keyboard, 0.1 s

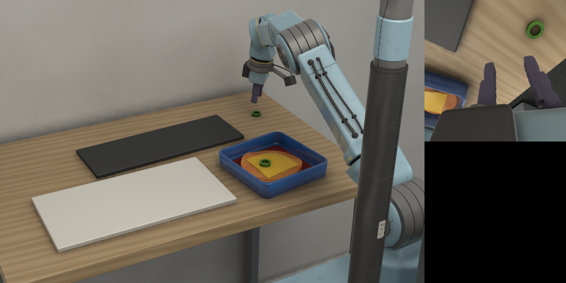R 111 800 1750, -12 99 6, 32 -2 95, 35. Camera 888, 0 47 88, 100 1 0

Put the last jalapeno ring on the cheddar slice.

> a1 f5 w15 e3
